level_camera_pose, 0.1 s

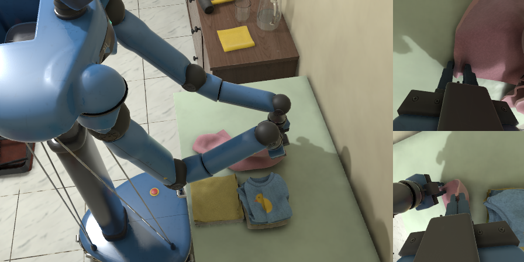R 232 1222 794, 30 89 33, 19 29 -94, 6. L 235 1357 921, -2 100 0, -94 -2 -33, 24. Base. Camera 2172, -4 81 58, 100 5 0
R558806449530589533519529406006 L559839480498600500406498467024 B500500500

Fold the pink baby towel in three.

R558806449530589533519529406007 L558840480498600500406498467019
